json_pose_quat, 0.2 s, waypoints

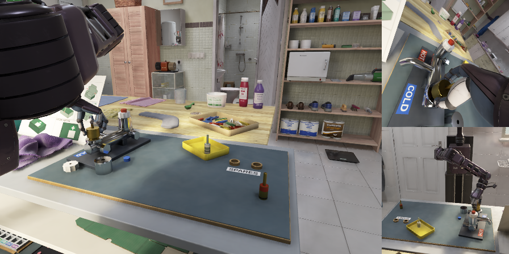R 514 133 911, 0 0 -100, 81 -59 0, 36, tips 14 15 105, 20 64 105, 6 64 105, -8 35 50, -18 34 45. Base. Camera -114 -383 1155, 92 26 -30, 27 -96 -1
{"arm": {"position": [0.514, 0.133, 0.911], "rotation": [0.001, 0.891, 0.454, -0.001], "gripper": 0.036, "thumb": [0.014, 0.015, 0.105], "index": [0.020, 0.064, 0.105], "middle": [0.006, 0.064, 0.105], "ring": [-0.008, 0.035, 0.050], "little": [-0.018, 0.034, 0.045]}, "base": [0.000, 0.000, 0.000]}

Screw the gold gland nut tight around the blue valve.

{"arm": {"position": [0.512, 0.132, 0.912], "rotation": [0.000, 0.905, 0.426, -0.003], "gripper": 0.039, "thumb": [0.013, 0.013, 0.105], "index": [0.020, 0.066, 0.105], "middle": [0.006, 0.067, 0.105], "ring": [-0.008, 0.036, 0.049]}}
